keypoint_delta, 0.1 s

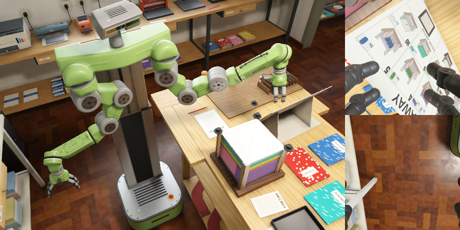R -666 1263 737, -11 99 -8, 91 14 40, 126, tips 18 -74 147, 18 74 147, -18 74 147, -18 -74 147. L 495 915 1032, 15 99 -7, 13 5 99, 55, tips 18 36 146, 18 -36 146, -18 -36 146, -18 36 147. Base. Camera 2070, -4 70 71, 100 6 0

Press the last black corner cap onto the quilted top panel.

R500500500t500500500i500500500m500500500r500500500 L501521549502500507501501498t500501501i500500500m500500500r500499500 B500500500
